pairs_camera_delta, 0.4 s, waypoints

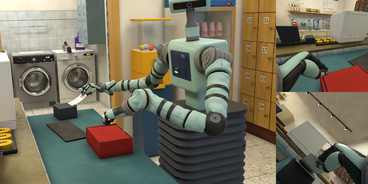R -336 14 2133, -69 67 -28, -51 -72 -47, 0, tips 13 33 104, 18 42 105, 4 43 105. L -125 126 1444, -30 56 77, 89 -11 43, 0, tips 12 -34 104, 18 -42 106, 4 -41 105. Base. Camera 588, -2 -98 -21

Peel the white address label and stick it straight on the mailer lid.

R: position x=+29 y=-54 z=-28 rotation rx=-0.5 ry=+0.5 rz=-0.1 thumb thumb_x=+1 thumb_y=+9 thumb_z=-3 index index_x=-1 index_y=-5 index_z=-2 middle middle_x=+0 middle_y=-2 middle_z=-1 | L: position x=-1 y=+1 z=+0 rotation rx=+0.1 ry=+0.0 rz=+0.0 grip=+1 thumb thumb_x=+0 thumb_y=-4 thumb_z=-1 index index_x=+0 index_y=+3 index_z=-1 middle middle_x=+0 middle_y=+1 middle_z=+0 | base forward=+0 left=+0 turn_left=+0.0
